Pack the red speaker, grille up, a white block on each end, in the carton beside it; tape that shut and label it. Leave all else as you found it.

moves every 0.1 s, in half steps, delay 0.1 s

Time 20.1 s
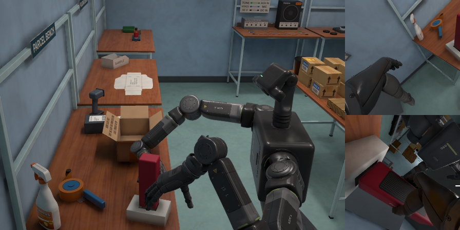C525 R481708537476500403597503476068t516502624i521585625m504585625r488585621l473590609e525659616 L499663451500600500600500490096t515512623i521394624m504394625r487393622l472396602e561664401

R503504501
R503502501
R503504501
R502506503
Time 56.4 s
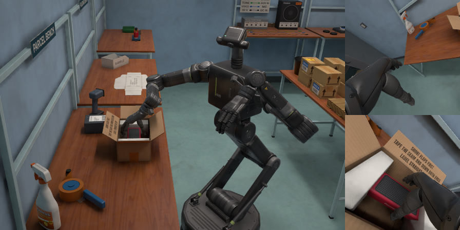C525 R451726674498600498401498487096t515488623i521604625m504606626r487606622l472604602e478682758 L562663578500600500583500555096t515512623i521394624m504394625r487393622l472396602e642664578

hold
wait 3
R498500501
hold
hold
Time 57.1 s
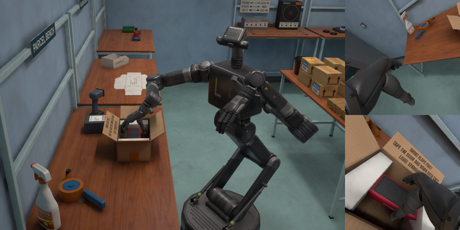C525 R451726674499600498401498487096t515488623i521604625m504606626r487607621l471605602e478682758 L562663578500600500583500555096t515512623i521394624m504394625r487393622l472396602e642664578

hold
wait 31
R500456504 L459520517510512501500t500498501i500502501m500502500r500502500l500501501
R502414512497498499500e491460512 L417540529520522502500t500493501i500507501m500508500r500508500l500505503
R503394537491494496500e494450550 L390556538525530504500t500489501i500511501m500512500r500512500l500508504
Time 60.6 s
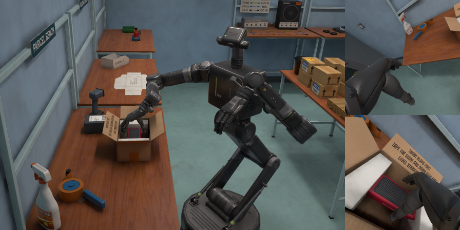C525 R452721674498600498401498487096t515488623i521604625m504606626r487607621l471605602e477681758 L558665580500600504586498551096t515511623i521396625m504395625r488395622l472396603e640665577

R505410569483490491500 L390554538525530504500t500488500i500513500m500512500r500512500l500508504
R508430599475486489500 L394554540526530506500t500488500i500511500m500512500r500512500l501508504
R512440618471482489500 L395550542526530506500t500496500i500501500m500501500r500506500l501506503
R515452627468482488500 L395552542525530507500t500482500i500509500m500506500r500506500l500508502
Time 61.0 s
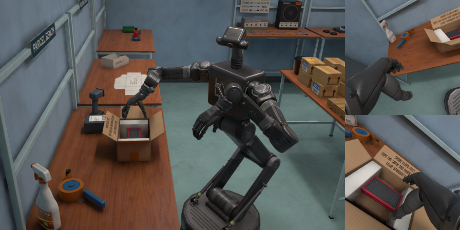C525 R453704688504599486402501480096t515488623i521604625m504606626r487607621l471605602e479673774 L536676588500597522594492532070t515496624i521411625m504411625r488410622l472407608e622675576

R515456627467482487500 L393554538525530507500t500496500i500504500l500501500
R514460626467480487500 L394556536525528507500i500504500r500503500l500502500
R514460626467480487500 L393556534526528506500t500504500m500502500l500502500
R516466625467480487500 L395556535525528504500l499499499
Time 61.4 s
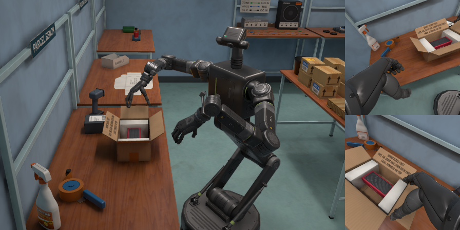C525 R456696712515593466406503466096t515488623i521604625m504606626r487607621l471605602e497663806 L515687596503592539599492510060t515490624i521416626m504415625r488415622l473415610e605684579

R513478619467482487500e624434576 L397552534524528505500l500501500
R509508617468484488500e607458554 L395554535525528507500l499495498
R508538606471486489500e577492534 L394554536525528507500
R507566577479490491500e543510519 L403552532524526505500
